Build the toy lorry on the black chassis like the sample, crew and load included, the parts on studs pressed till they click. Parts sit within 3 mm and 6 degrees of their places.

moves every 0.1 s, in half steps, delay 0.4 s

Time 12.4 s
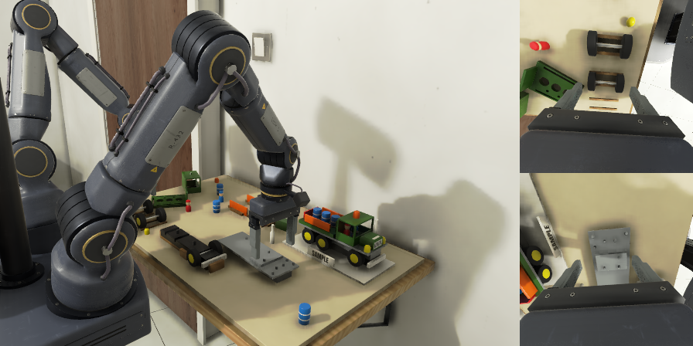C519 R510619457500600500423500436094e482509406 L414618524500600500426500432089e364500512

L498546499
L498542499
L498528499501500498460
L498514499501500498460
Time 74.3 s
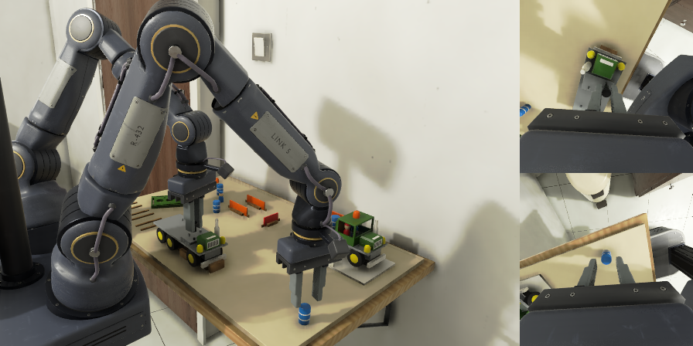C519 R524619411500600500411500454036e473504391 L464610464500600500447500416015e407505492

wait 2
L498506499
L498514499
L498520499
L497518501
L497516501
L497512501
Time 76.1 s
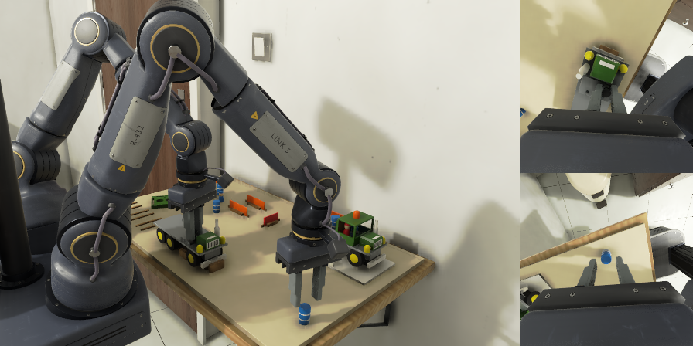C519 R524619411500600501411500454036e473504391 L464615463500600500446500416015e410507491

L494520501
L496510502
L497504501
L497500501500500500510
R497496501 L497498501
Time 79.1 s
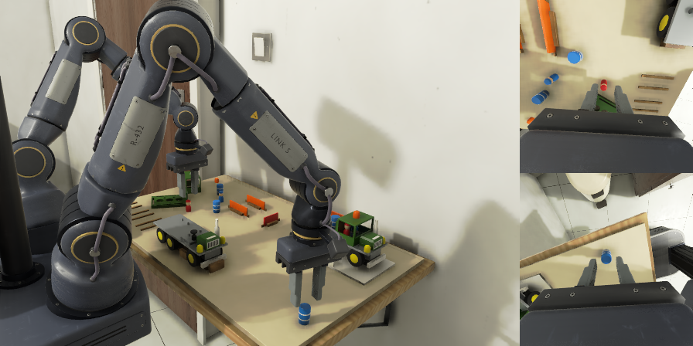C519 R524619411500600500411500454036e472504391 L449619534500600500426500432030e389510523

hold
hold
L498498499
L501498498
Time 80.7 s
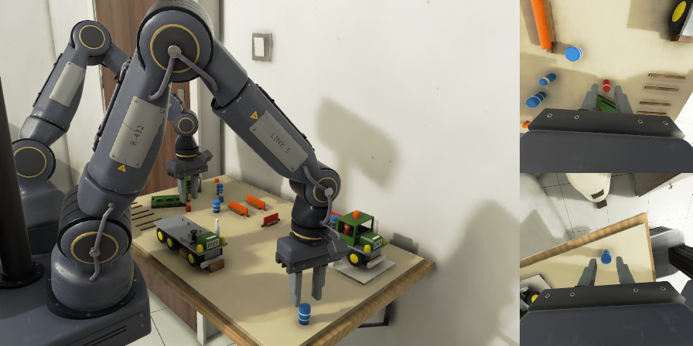C519 R524619411500600500411500454036e472504391 L449626534500600500426500432030e393513525

hold
hold
hold
hold
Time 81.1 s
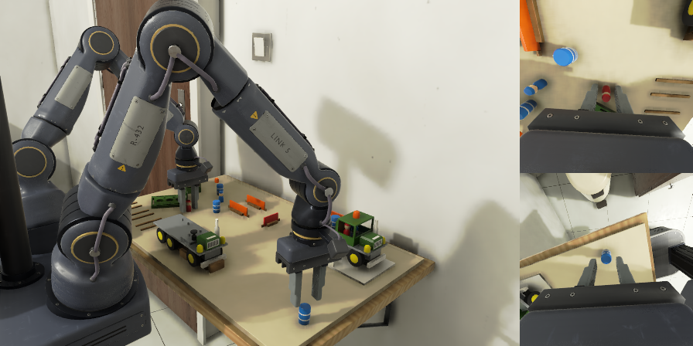C519 R524619411500600500411500454036e472504391 L449630534500600500426500433028e395515526

L499490494
L502476482
L506456449
L512440418
L516432392
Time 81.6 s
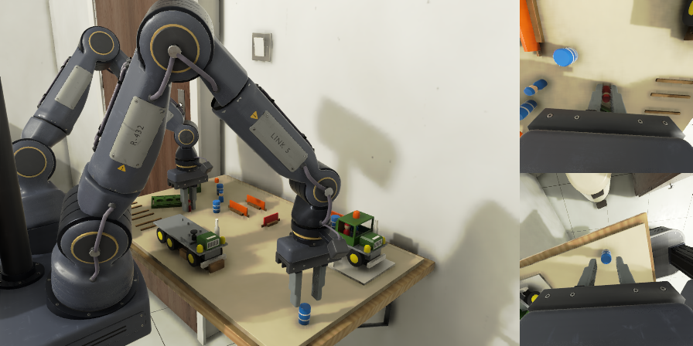C519 R524619411500600500411500454036e472504391 L449629534500600500426500433014e395514526

L518432381
L519446377
L519460377
L518480379
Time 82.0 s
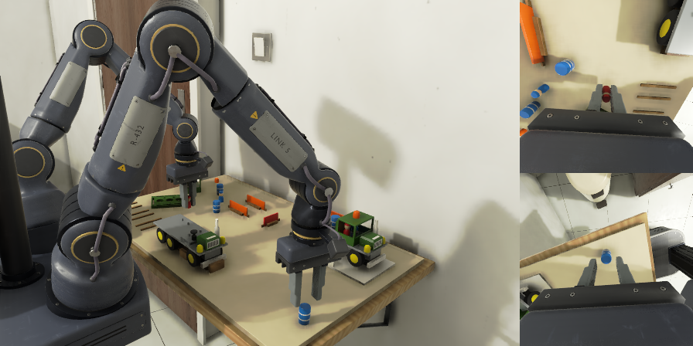C519 R524619411500600500411500454036e472504391 L452618519500600500426500433014e393508518

L518494379
L518500379
L515500386
L513498413
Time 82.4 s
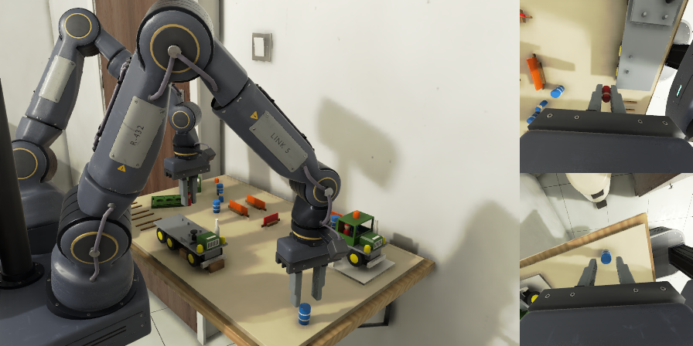C519 R524619411500600500411500454036e473504391 L456610497500600500426500433014e395504508

L507498440
L503498473
hold
hold
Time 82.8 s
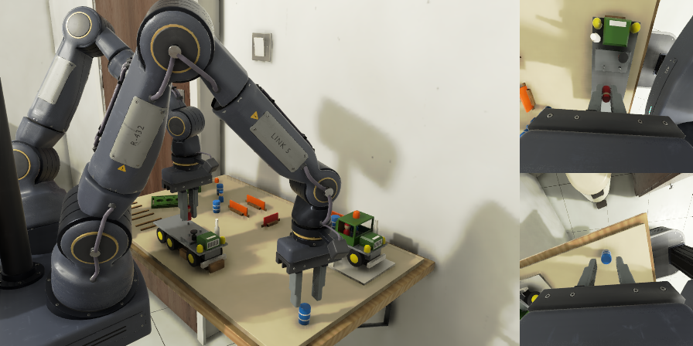C519 R524619411500600500411500454036e473504391 L460610473500600500426500433014e403505498

hold
hold
hold
hold
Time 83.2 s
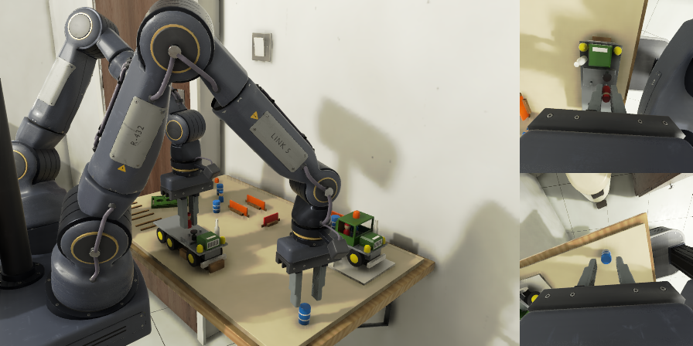C519 R524619411500600500411500454036e472504391 L461610467500600500426500433014e404505496

L496500502
hold
hold
hold
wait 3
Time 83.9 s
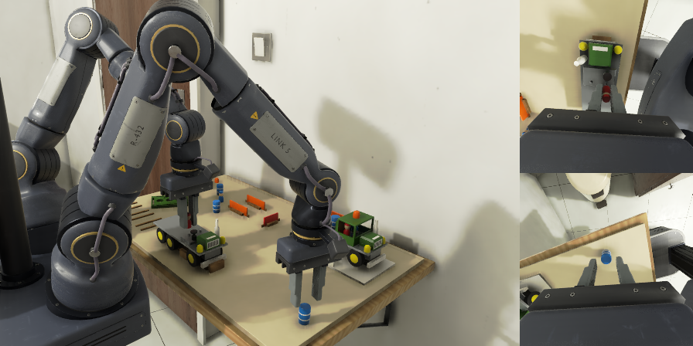C519 R524619411500600500411500454036e473504391 L460610468500600500426500433014e404505496

L499506497
L499516497501498498500
L499520497
L498518499
L499514502500500500500
L497512501
L497508501
hold
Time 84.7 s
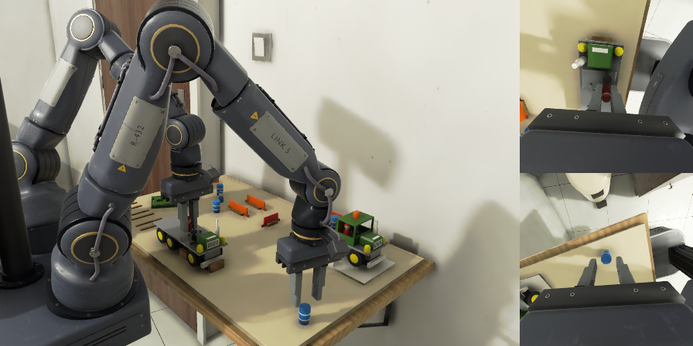C519 R524619411500600500411500454036e473504391 L461614467500600500426501432014e406506495

hold
L497510501
L496518500
L494524501
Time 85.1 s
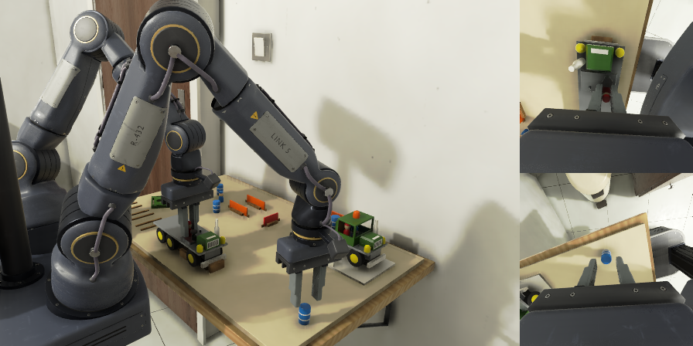C519 R524619411500600501411500454036e472504391 L461615467500600500426500432014e407507495

L494528501
hold
hold
L494520501
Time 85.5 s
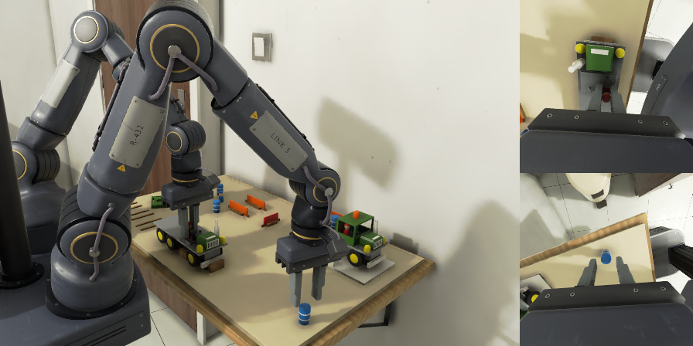C519 R524619411500600501411500454036e473504391 L461616467501600501426501432014e408507495

L494510501
L496504502
L497498501499500502510
hold
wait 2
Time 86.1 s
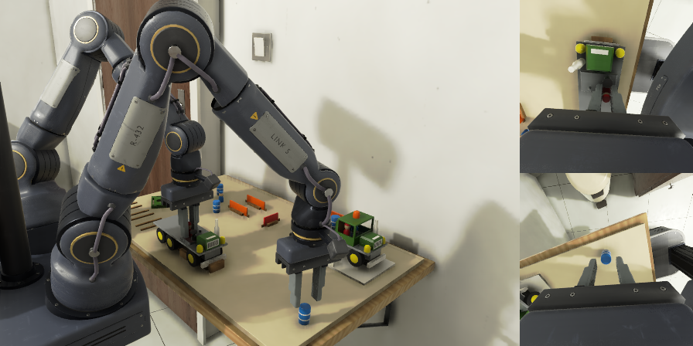C519 R524619411500600500411500454036e473505391 L461616467500600500426501432014e407507495

L497494501501500498506
L497476501
L497454501
L499432509500502500500
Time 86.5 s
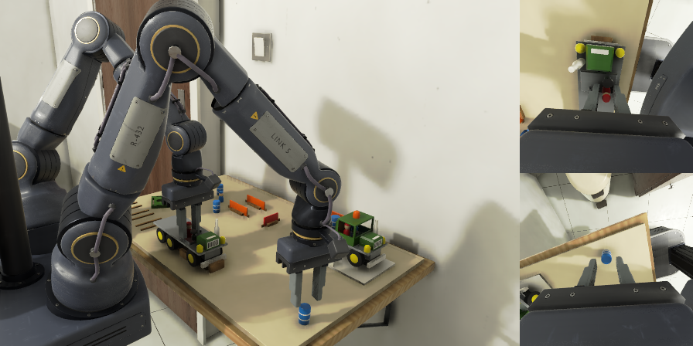C519 R524619411500600500411500454036e472504391 L461616467500600500426500432024e408507496

L501426524500504500500
L506450558500510500500
L510478592500516500500
L511498616500520500500
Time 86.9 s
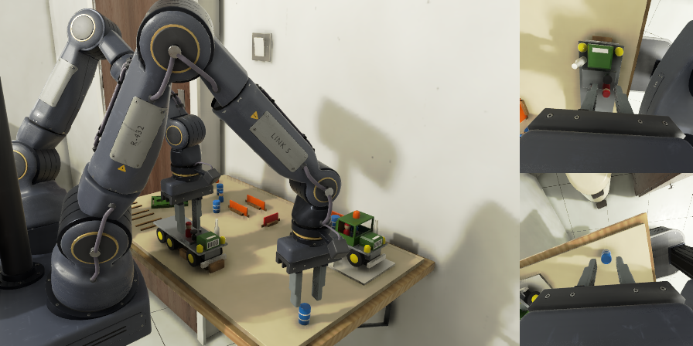C519 R524619411500600501411500454036e472504391 L461609467500600500426500432030e403504496

L516498628500522500500
L515500633500522500500
L515500633500522500500
L513500632500524500500
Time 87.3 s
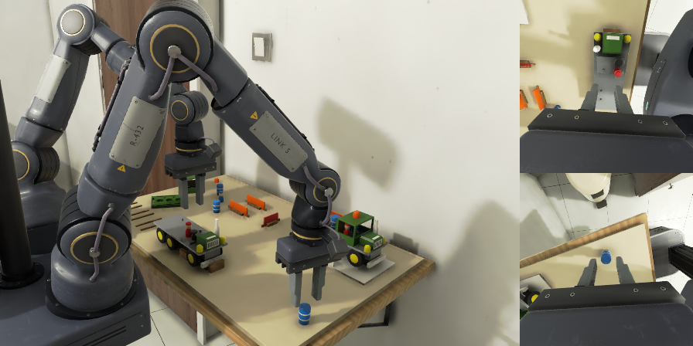C519 R524619411500600501411500454036e472504391 L463601481500600500421500439030e397504504

L513500629501524498500
L515512630501524498500
L515530630503522499500
L516560631502522501500
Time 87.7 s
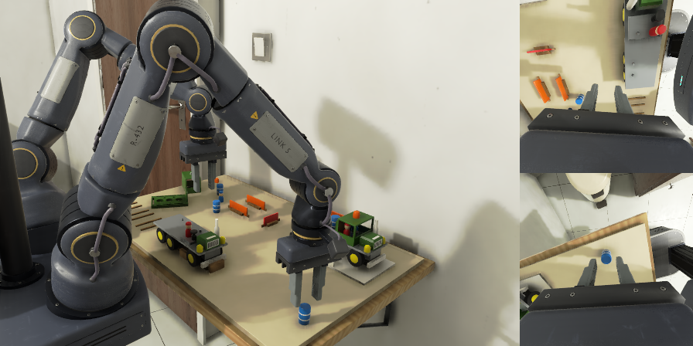C519 R524619411500600501411500454036e472504391 L466601509500600500412500452030e396508515

L514582623500522500500
L510580596501518498500
L506554561501512498500
L503526528
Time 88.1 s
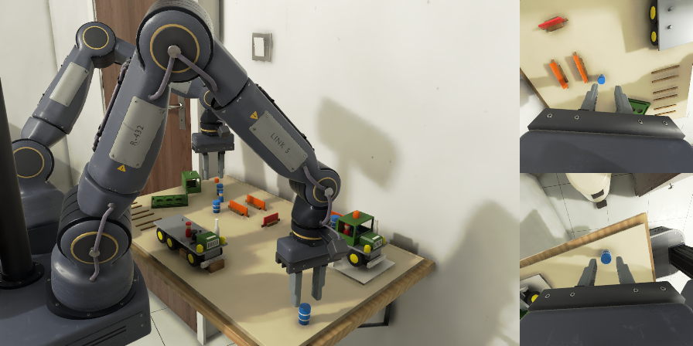C519 R524619411500600501411500454036e472504391 L470607539500600500405500469030e399517526

hold
hold
hold
hold
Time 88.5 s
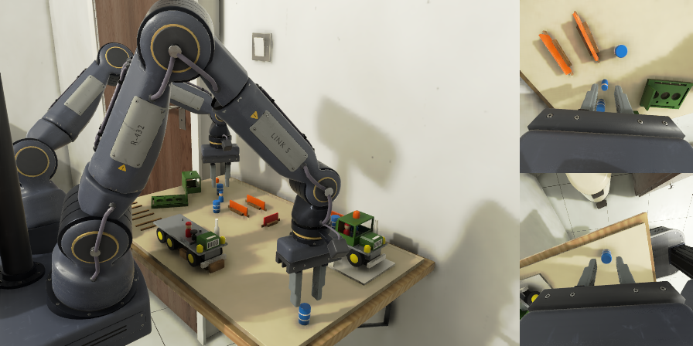C519 R524619411500600500411500454036e472504390 L471619553500600500402500478030e403527534

hold
L499498497
hold
hold
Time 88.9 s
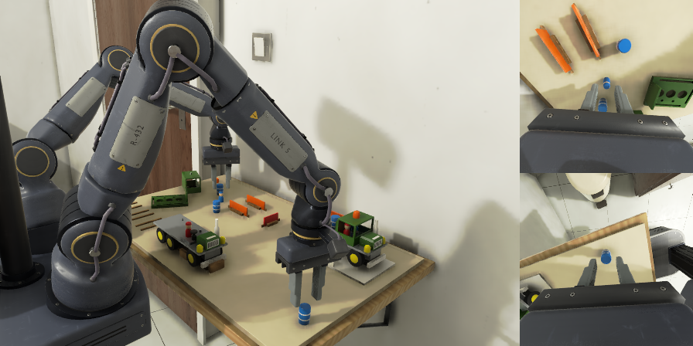C519 R524619411500600500411500454036e472504391 L472619554500600500402500478030e403527534

hold
L498508499
L498520499
L496538500
L497546501
L497542501
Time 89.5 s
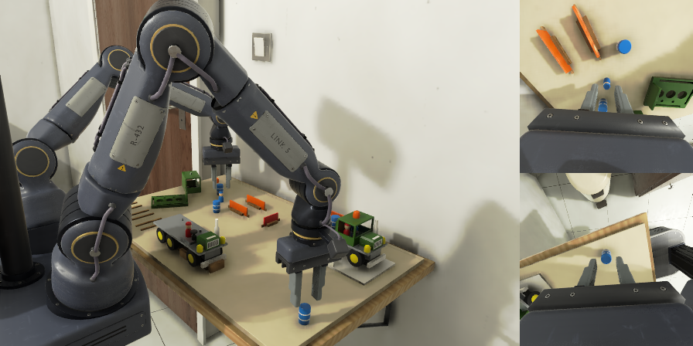C519 R524619411500600500411500454036e472504391 L472620553500600500402500478030e404527534

L498530499500500500470
hold
hold
L497498501
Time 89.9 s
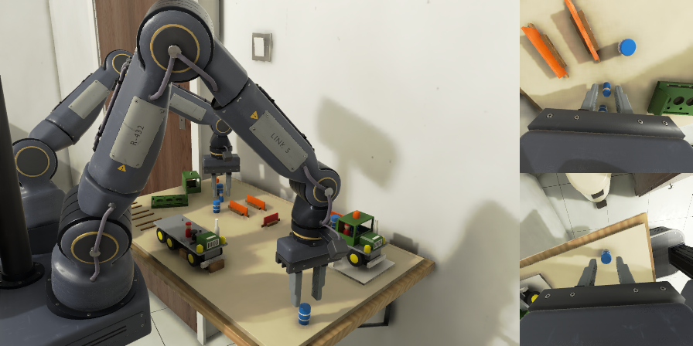C519 R524619411500600500411500454036e472504391 L472628553500600500402500478030e406530535

hold
hold
L498496499
L497478493
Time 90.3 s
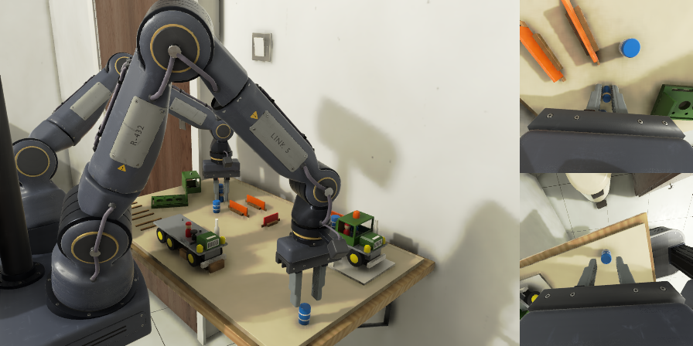C519 R524619411500600500411500454036e472504391 L472630553500600500402500478015e406531536

L497454479501502498500
L494422449501504498500
L493404417500508500500
L491418390499510502500
L491454380499512502500
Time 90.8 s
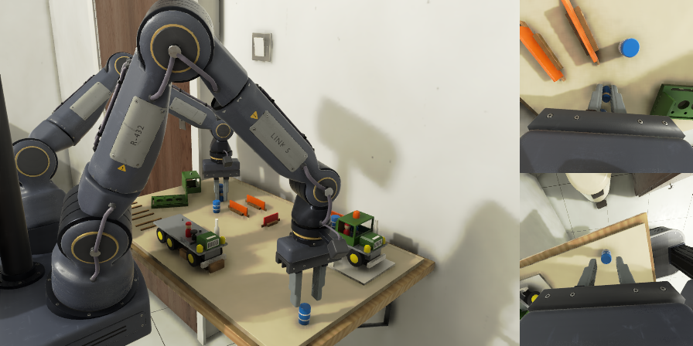C519 R524619411500600500411500454036e472504391 L471626552500600500402500479014e405528534

L489480375500512500500
L491494373500512500500
L489498375500512500500
L489500375497512501500
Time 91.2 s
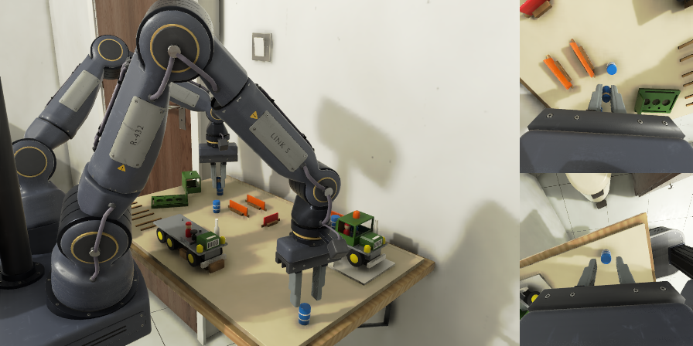C519 R524619411500600500411500454036e472504391 L470611535500600500401500484014e400517525

L490498378497510501500
L489500375500512500500
L488498377500512500500
L490498382500512500500
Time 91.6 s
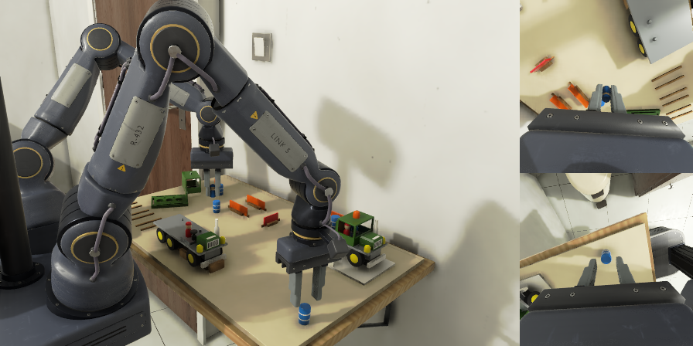C519 R524619411500600500411500454036e472504391 L469610509500600501400500493014e401512517

L492500412498508499500
L494500442
L497498472498502499500
hold
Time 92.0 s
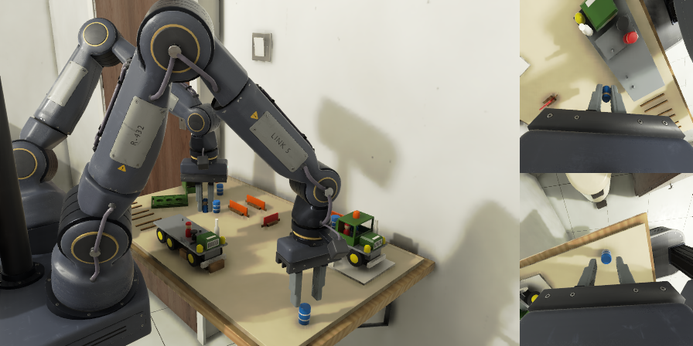C519 R524619411500600500411500454036e472504391 L467610481500600501400500502014e406510508

hold
L497498501
hold
hold
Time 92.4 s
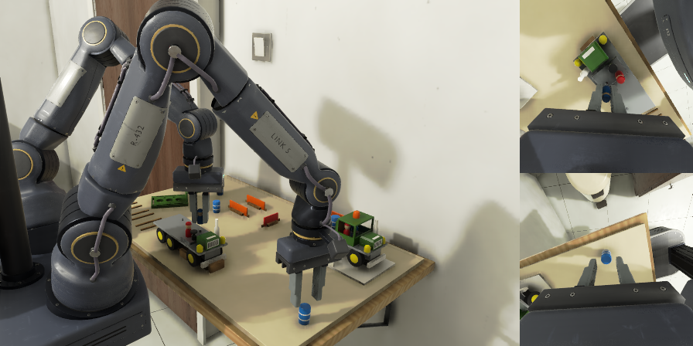C519 R524619411500600500411500454036e472504391 L467610473500600500400500504014e408510504

hold
hold
L496500502
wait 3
L498498499
hold
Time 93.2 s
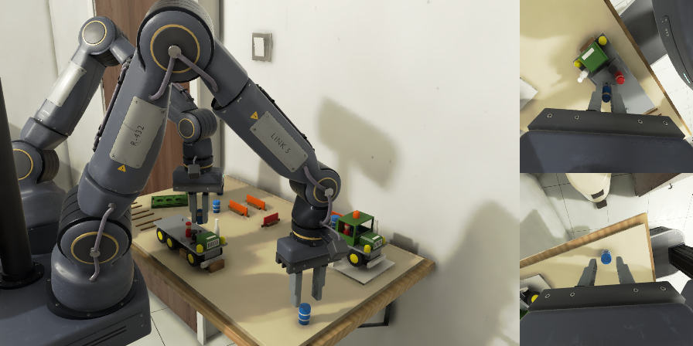C519 R524619411500600500411500454036e472504391 L466610473500600500400500504014e408510505

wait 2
L497508498
L498516496
L498520496
L499518497
L498516499
L497512501
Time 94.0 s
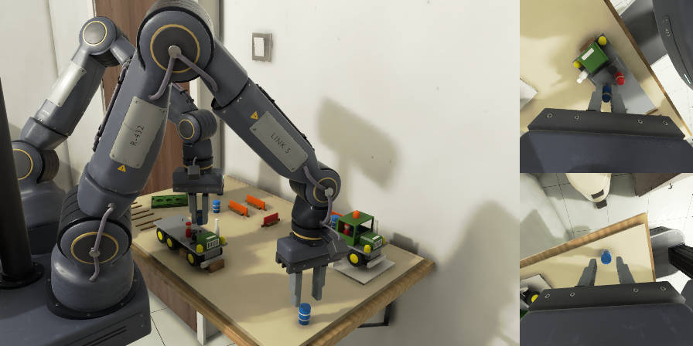C519 R524619411500600500411500454036e472504391 L466612472500600500400500504014e409510504

L497508501
hold
hold
L496510500
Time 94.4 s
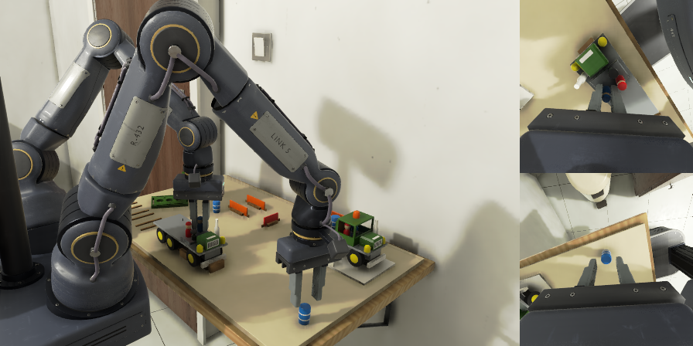C519 R524619411500600500411500454036e472504391 L467615472500600500400500504014e411511504

L496518500
L496524500
L496528500e514508492
hold
hold
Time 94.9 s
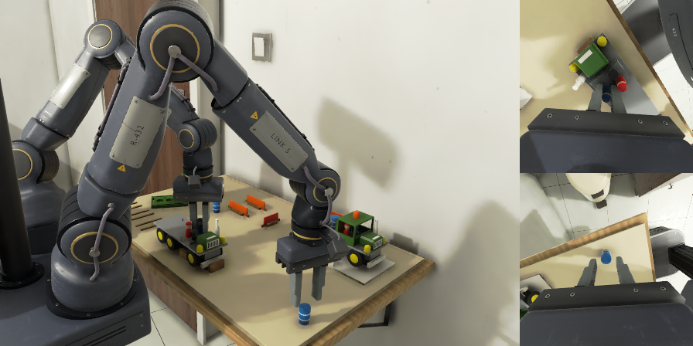C519 R524619411500600501411500454036e473504391 L467616472501600500400501504014e411511504

hold
L496520500
L496510500
L496504500
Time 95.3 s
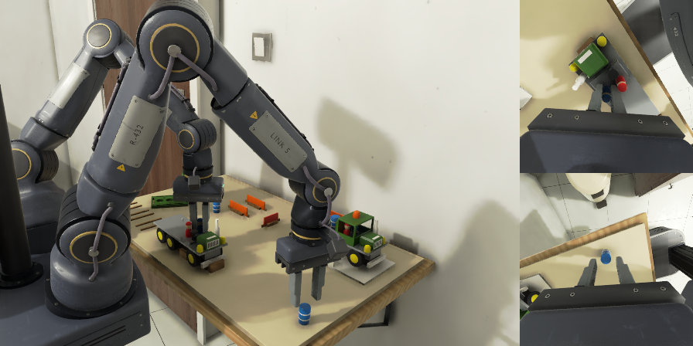C519 R524619411500600500411500454036e473504391 L467616472501600500400501504014e411511503

L498498499500500500510
hold
L498498499500500500500
hold
hold
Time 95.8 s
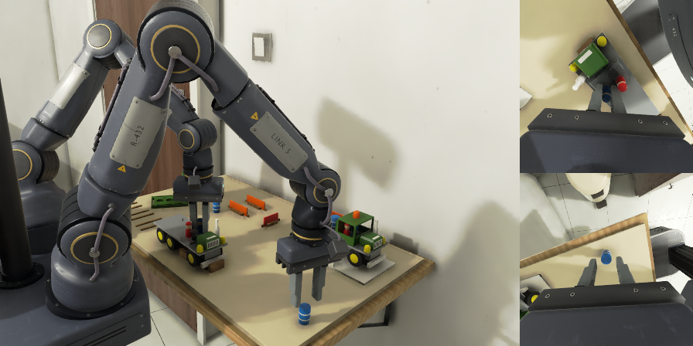C519 R524619411500600500411500454036e473505391 L467616472500600500400500504014e411511503

hold
L497496501
L497476501
L497454501
L495432504500496500500
L490426515500490500500
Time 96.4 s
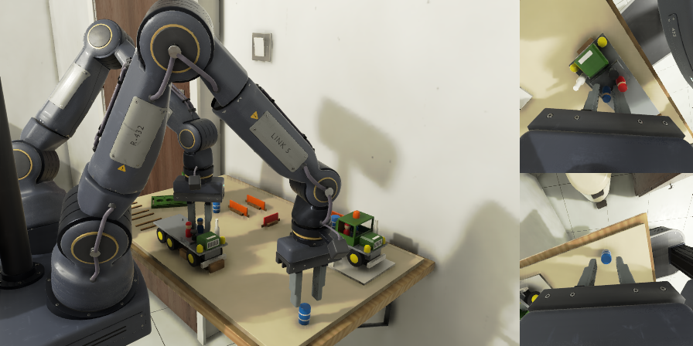C519 R524619411500600500411500454036e472504391 L467615472500600500400500504024e411511503

L479446544500470500500
L463476576500450500540
L452496602500432500540
L446500615500422500540
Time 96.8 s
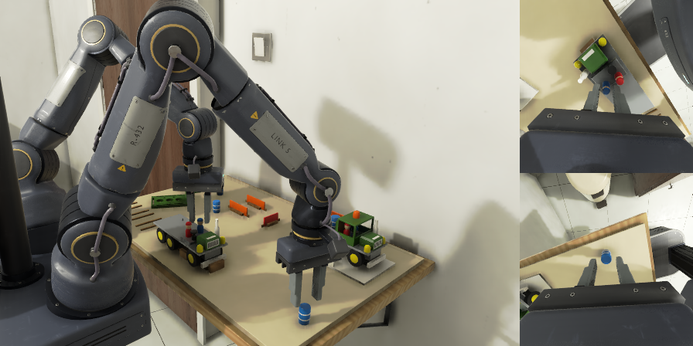C519 R524619411500600500411500454036e472504391 L466605473500600500400500502024e404507504

L444500621500416500540
L443498623500416500540
L444498621500418500540
L443502620502418501540
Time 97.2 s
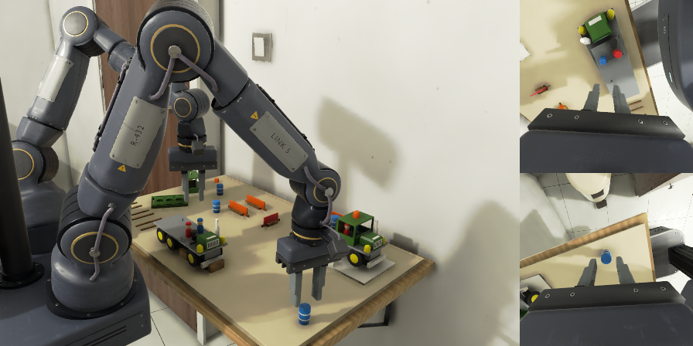C519 R524619411500600501411500454036e473504391 L459601489500600500406500465024e391503508

L444510621502416501527
L443522623500416500500
L445552619500420500500
L446578615502424501500
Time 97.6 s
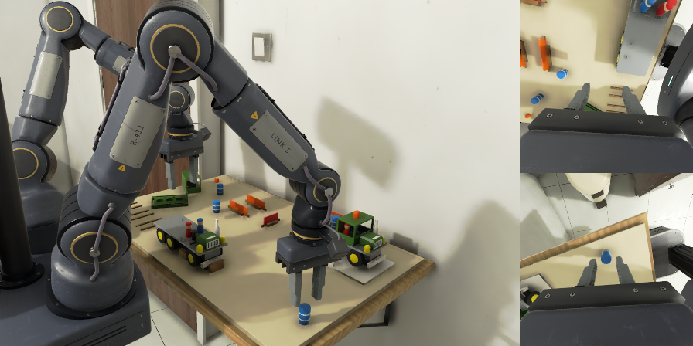C519 R524619411500600501411500454036e473504391 L448601514500600500442500418074e379501511

L457576586502440501500
L470556559500458500500
L486528526501480498500
hold
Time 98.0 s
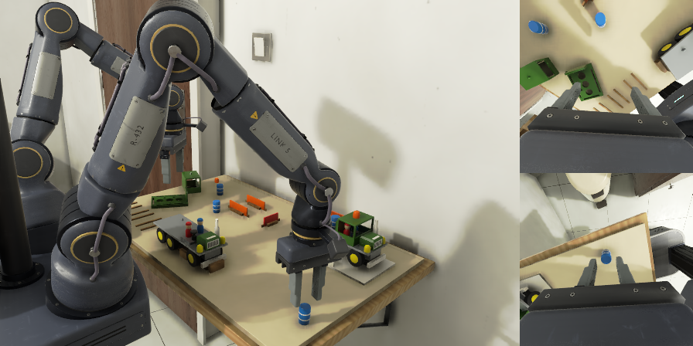C519 R524619411500600501411500454036e473504391 L436608539500600499497499400094e379504516

hold
hold
hold
hold
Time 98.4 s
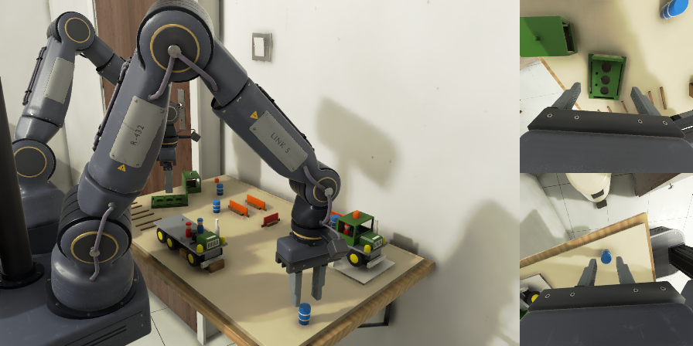C519 R524619411500600500411500454036e472504391 L431618550500600500524500403094e381506520

hold
L501500498
hold
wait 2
L497508501
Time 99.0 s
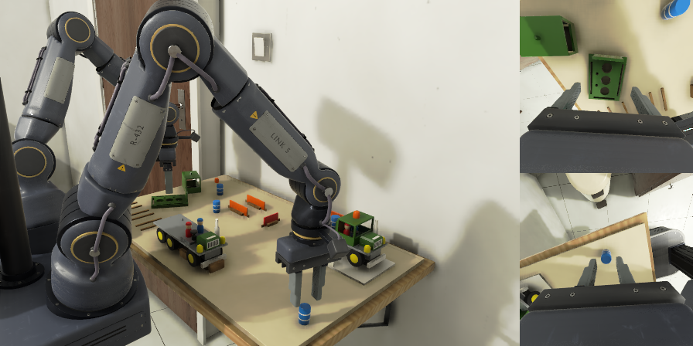C519 R524619411500600500411500454036e473504391 L432618549500600500523500403094e382506520

L499522502
L497542501
L498556499
L497550501
L498534499500500500460
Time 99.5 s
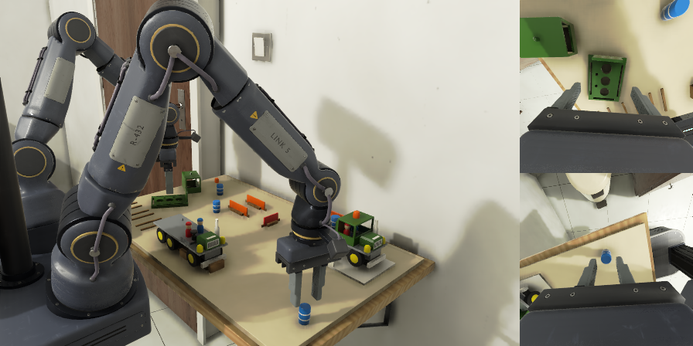C519 R524619411500600500411500454036e473504391 L432619550500600500523500403094e383507521

L498514499500500500460
L498504499500500500460
hold
hold
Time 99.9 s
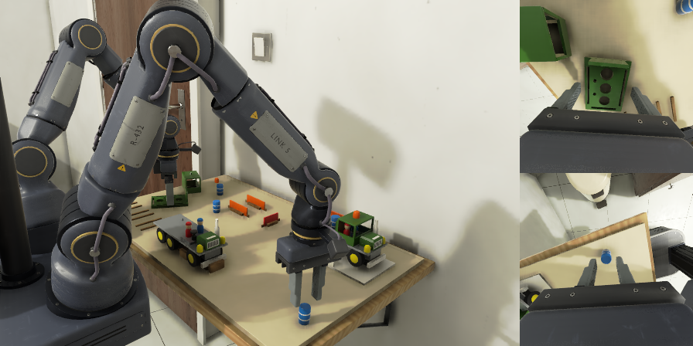C519 R524619411500600500411500454036e473504391 L432630550500600500523500403094e388511525

L498498499500500500460
L498498499500500500490
L498498499500500500490
L498496499500502500490
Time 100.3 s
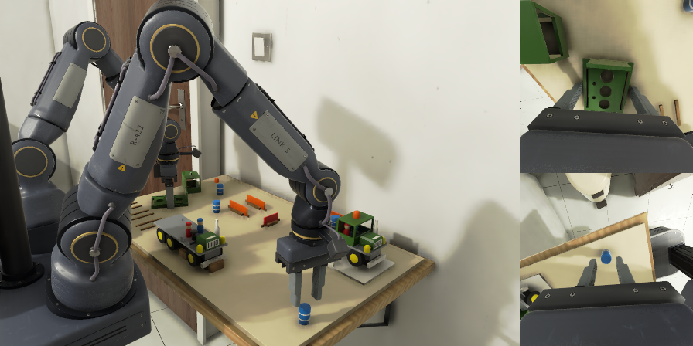C519 R524619411500600500411500454036e472504391 L432631550500600500523500403079e389511525

L500478496
L504454486500508500500
L515424457500520500500
L526410429500536500500
L537424405500548500500
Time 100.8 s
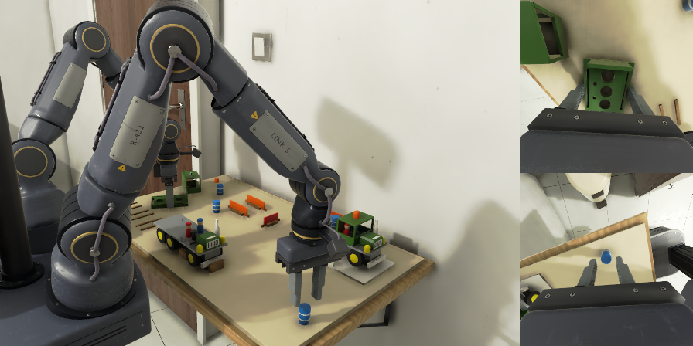C519 R524619411500600500411500454036e472504391 L432628549500600500522500402079e388511524

L541460394500554500500
L545486389500556500500
L545496389500556500500
L544498386498558499500
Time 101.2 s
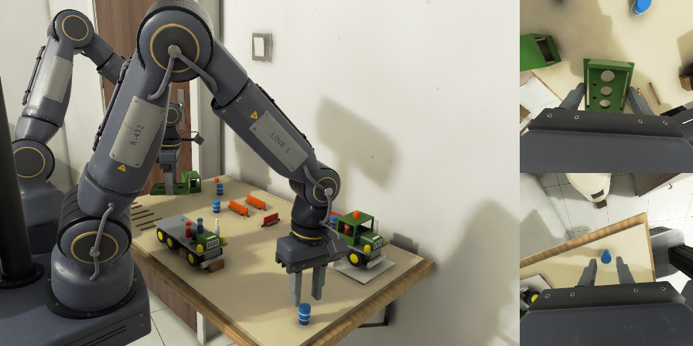C519 R524619411500600500411500454036e472504391 L437613536500600500499500400079e381504516

L543500388498558499500
L543500388498556499500
L539498397500552500500
L532498421500540500500
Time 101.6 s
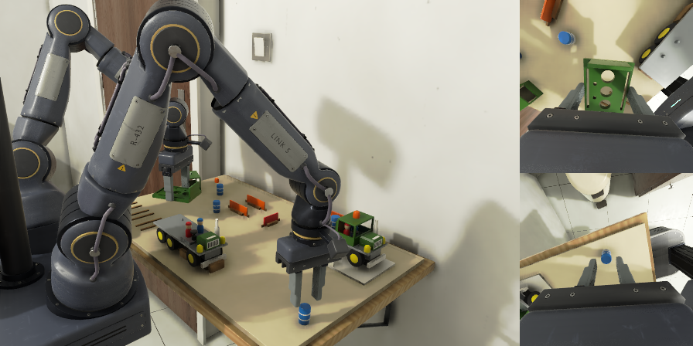C519 R524619411500600500411500454036e473504391 L448612510500600500455500411079e386503512

L521498445498528499500
L509498475498514499500
L501498491
hold
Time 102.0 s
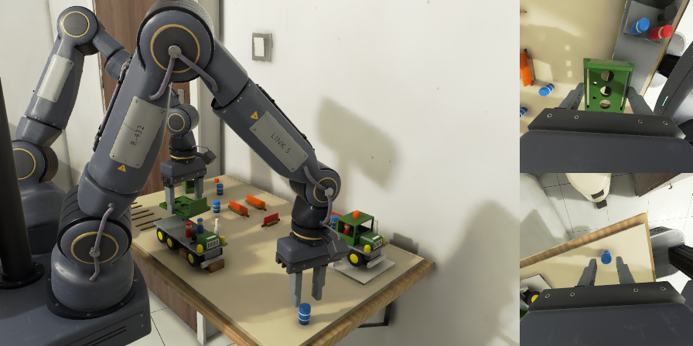C519 R524619411500600500411500454036e473504391 L455612493500600501429500429079e396505507

L497500501
hold
hold
L496498502
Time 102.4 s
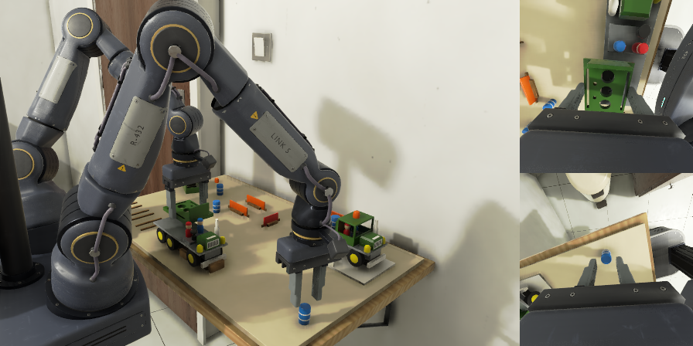C519 R524619411500600500411500454036e473504391 L457612489500600500425500434079e397505507

L495498504
hold
hold
hold
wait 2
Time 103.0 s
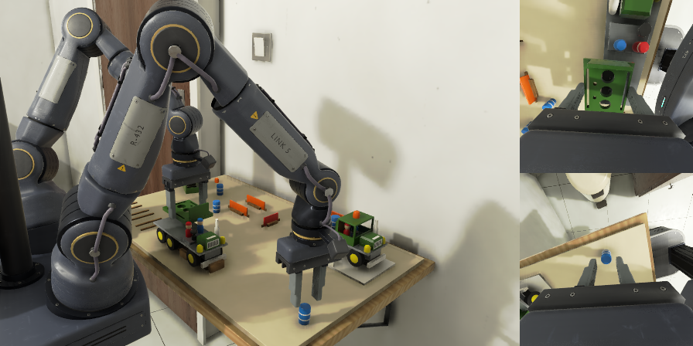C519 R524619411500600500411500454036e473504391 L456612490500600500425500434079e397505507

hold
hold
hold
L498498499
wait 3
L488500490
L478502479
L472502473
L473504476
L482508484500498500500
L492510495
